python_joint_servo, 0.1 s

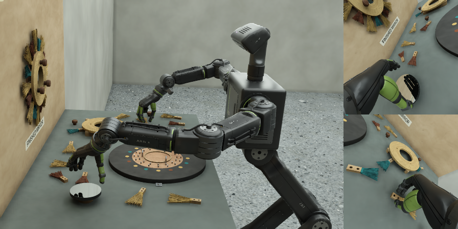R joints 26 92 -39 106 89 -41 -2, 435 -435 870, 0 0 -100, 96 29 0, 19, tips 15 30 124, 23 63 125, 6 63 125, -10 40 66, -21 39 59. L joints 86 49 -83 61 109 -60 -38, 625 318 929, 2 -3 -100, -73 69 -4, 96, tips 15 11 122, 21 -107 122, 4 -109 122, -13 -113 118, -28 -110 98. Torso joints 367. Base. Camera 463 1633 1580, -7 -95 -31, -100 5 6
right.servo_j([0.459, 1.598, -0.675, 1.850, 1.561, -0.707, -0.038])
right.gripper.move(0.019)
right.move_thumb(0.015, 0.030, 0.124)
right.move_index(0.023, 0.063, 0.125)
right.move_middle(0.006, 0.063, 0.125)
right.move_ring(-0.010, 0.040, 0.066)
right.move_little(-0.021, 0.039, 0.059)
left.servo_j([1.499, 0.857, -1.446, 1.062, 1.899, -1.040, -0.656])
left.gripper.move(0.096)
left.move_thumb(0.015, 0.011, 0.122)
left.move_index(0.021, -0.107, 0.122)
left.move_middle(0.004, -0.109, 0.122)
left.move_ring(-0.013, -0.113, 0.118)
left.move_little(-0.028, -0.110, 0.098)
torso.move(0.367)
base.move(0.000, 0.000, 0.000)

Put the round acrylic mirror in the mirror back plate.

right.servo_j([0.459, 1.600, -0.675, 1.851, 1.562, -0.706, -0.038])
right.gripper.move(0.020)
right.move_thumb(0.015, 0.029, 0.125)
right.move_index(0.024, 0.064, 0.126)
right.move_middle(0.006, 0.064, 0.126)
right.move_ring(-0.010, 0.040, 0.065)
right.move_little(-0.021, 0.039, 0.060)
left.servo_j([1.456, 0.800, -1.412, 0.921, 1.942, -1.066, -0.809])
left.move_thumb(0.015, 0.018, 0.120)
left.move_index(0.021, -0.112, 0.121)
left.move_middle(0.004, -0.112, 0.122)
left.move_little(-0.028, -0.110, 0.099)
